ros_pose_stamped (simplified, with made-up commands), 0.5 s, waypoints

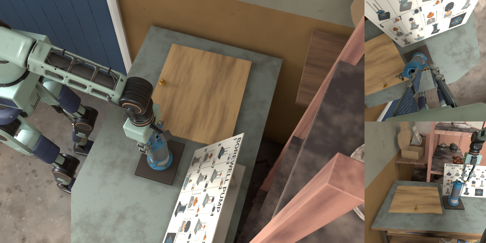R 578 -157 1062, 0 0 -100, -16 -99 0, 30. Base. Camera 799 -537 2054, -13 43 -89, 97 25 -2
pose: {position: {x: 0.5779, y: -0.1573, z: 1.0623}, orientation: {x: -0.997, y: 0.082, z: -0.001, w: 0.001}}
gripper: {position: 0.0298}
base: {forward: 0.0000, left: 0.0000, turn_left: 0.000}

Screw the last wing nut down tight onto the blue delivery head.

pose: {position: {x: 0.5781, y: -0.1574, z: 1.0523}, orientation: {x: -0.997, y: 0.081, z: 0.000, w: 0.001}}
gripper: {position: 0.0216}
